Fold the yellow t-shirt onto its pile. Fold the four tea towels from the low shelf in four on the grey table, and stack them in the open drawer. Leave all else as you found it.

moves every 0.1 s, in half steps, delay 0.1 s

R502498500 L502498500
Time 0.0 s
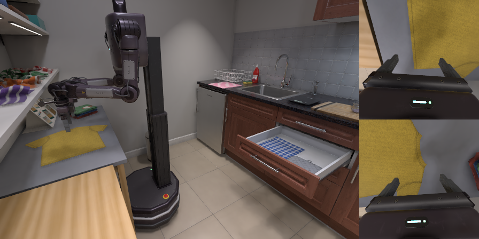C523 R299615554500600500455500589110e386558580 L343604470500600500455500589110e433558479

R506498500500498500500 L504500501500502500500
R512498501500494500500 L508500502500504500500
R512498501 L510500502500504500500
R508498502500498500500
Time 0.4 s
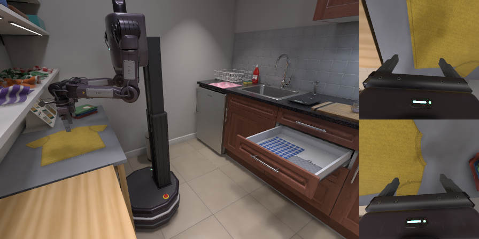C523 R300615555500600500453500588110e387559581 L343604470500600500457500590110e433558479

Le498500510
R506500500500498500496 L504500501500502500496
R516500502500492500500 L511502505500508500500
R528498505500484500492 L520502509500514500496
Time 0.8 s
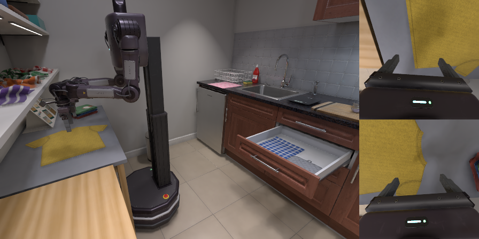C523 R301615555501600500451500587110e388559581 L344604470500600500459500591106e433558481

R538498505500480502500 L526504511500516502500
R542500506500476502487 L528506511500518502495
R546502507500472500500 L531508514500524500500
R549502508500470500493 L533510517500526498493e522498518
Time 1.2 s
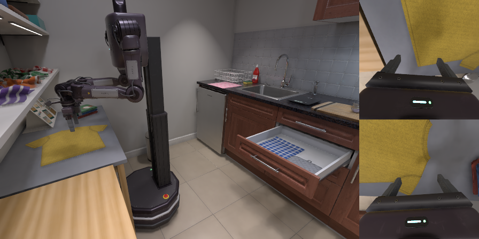C523 R310615556500600500437500578097e395558583 L349606473500600500472500596097e439559482

R552504507500468500500 L533514517500528500500e522498520
R554506507500464500494 L535514517500530500494
R553508509500464500500 L535516515500530500500
R549508508500464500494 L533516515502530500494
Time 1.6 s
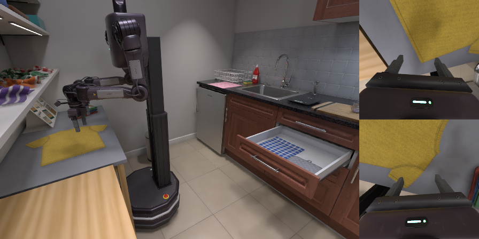C523 R321617558500600500419500559084e406556586 L357609477500600500494500600084e445558485

R548508508500464500500 L531516514500530500500
R546508507500466500494 L530518514500528500494
R542510506500466500500 L530520514500528500500
R540512506500464500494 L528518513500530500494
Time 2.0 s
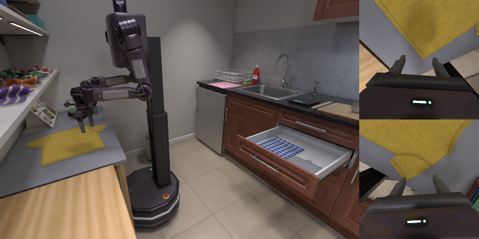C523 R331619560500600500406500535072e415553590 L363613480500600500516500599072e451557484

R538512505500464500500 L526520511500530500500
R536512505500464500493 L522520512500530500493
R533514506500464500500 L520520509500530500500
R530514505500466500494 L520522509500530500494
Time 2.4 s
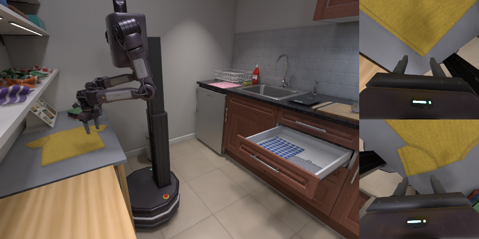C523 R339622561500600500400500507059e420550594 L368618483500600500539500592059e456557481

R526514504500466500500 L518524509500530500500
R524514504500464500494 L517522506500528500494
R520516503500464500500 L515522506500528500500
R518516502500464500494 L511524505500530500494
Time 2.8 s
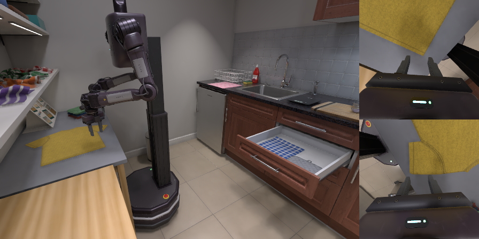C523 R344625562500600500402500479047e421548600 L372623485500600499559500581047e458556477

R516516502500464500500 L509524504502530500500
R512518501500466500494 L507524504502530500494
R508518502500466500500 L507524504500530500500
R506518501500470500500 L504524501500526500500
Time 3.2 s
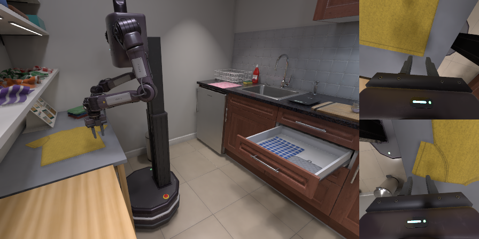C523 R347629563500600500411500453035e419547607 L374629485500600500576500564035e457556471

R504520501500482500500 L502526500500514500500
R500522500 L502528500500504500500
R502526500 L502528500
R502526500500500500497 L502526500500500500497
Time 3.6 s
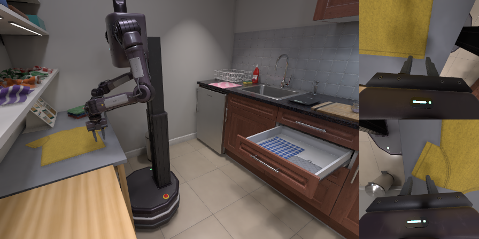C523 R347634563500600500418500443035e414547611 L374635486500600500582500557035e454555465

R502524499e492504500 L502522500
R502522500e494504499 L502520500
R502518500e491502502 L502518500
R502514500 L502514499
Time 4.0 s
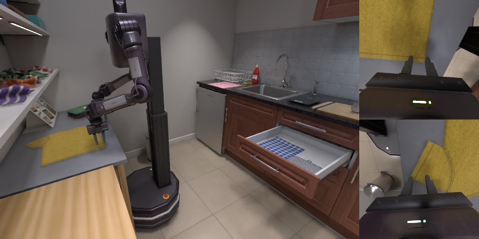C523 R347640563500600500418500443032e412548612 L374640486500600500582500557032e452555462

R502510500 L500510498
R500506500 L502506500
hold
R502500500
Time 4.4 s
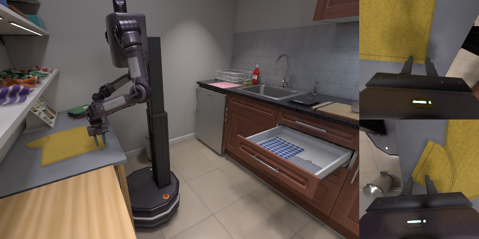C523 R347642563500600500418500443032e410548612 L374642485500600500582500557032e451555461

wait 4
R504498501
L503498503
hold
hold
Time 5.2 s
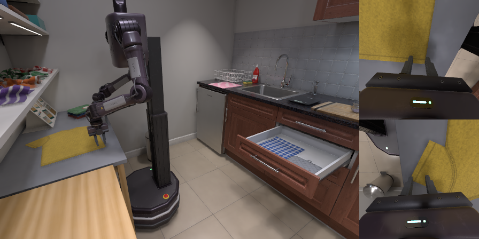C523 R348642563500600500418500443032e410548612 L374642486500600500582500557032e452555461

hold
R500502498 L499504496
R499506498 L498506493
R499508498 L500506494
R498508500 L499506496
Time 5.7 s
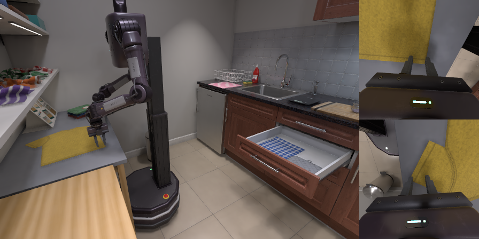C523 R347643563500600500418500443032e410548612 L374643485500600500582500557032e451555461

R500506500 L500508498
R502506500 L500506500
R502506500 L502506499
R502506500 L502506500
